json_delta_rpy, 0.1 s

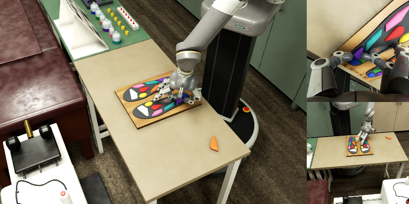R 446 -23 28, -8 -9 -99, 27 -96 7, 22, tips 0 -25 158, 30 105 170, 0 20 160, -30 106 170. Base. Camera 1303 374 986, -59 -37 -72, -52 85 -1

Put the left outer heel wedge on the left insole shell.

{"arm": {"position": {"x": 0.1, "y": -0.1, "z": -1.3}, "rotation": {"roll": -0.2, "pitch": 0.1, "yaw": 0.0}, "grip": 0.05}}
